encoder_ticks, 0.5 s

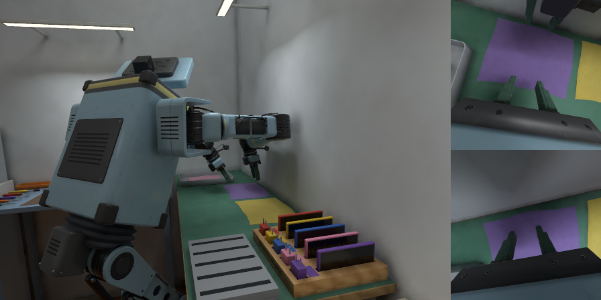R joints 114 41 -99 93 -105 81 -78, 569 -253 866, 15 -15 -98, -73 -68 0, 41. L joints 99 4 -89 96 50 -69 48, 475 -142 867, 36 -39 -85, -74 -68 0, 41. Torso joints 412. Base. Camera -575 -752 1176, 85 50 -13, 50 -86 -3
3340,2510,921,3111,855,2975,1162,41,3174,2097,1032,3144,2614,1264,2598,41,412,0,0,2048

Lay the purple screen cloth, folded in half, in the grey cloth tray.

3296,2511,907,3075,825,2927,1143,41,3132,2069,1009,3078,2576,1306,2584,41,412,0,0,2048
